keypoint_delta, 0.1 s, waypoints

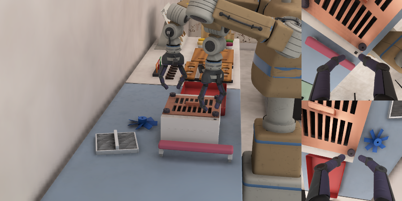R 93 627 1881, 0 100 0, -100 0 -4, 33, tips 0 -25 146, 0 25 147. L 226 625 1634, 0 100 0, 87 0 49, 33, tips 0 25 146, 0 -24 147. Base. Camera 1576, 0 35 94, 100 0 0

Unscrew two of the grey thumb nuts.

R499500499506499501497500500t500500500i500500500 L516501524511501463490501535t500500500i500500500 B500500500
